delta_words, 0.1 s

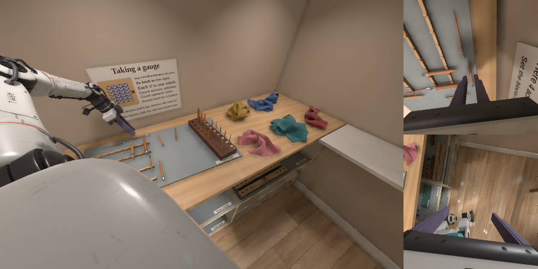R 344 213 -122, 7 99 13, 51 8 -86, 128. L -385 478 573, 31 94 14, -41 0 91, 21. Base. Head 42 41. Camera 544, 0 66 75, 100 0 0

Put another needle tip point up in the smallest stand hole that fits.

R right 0 L down 2 B500500500 E499500
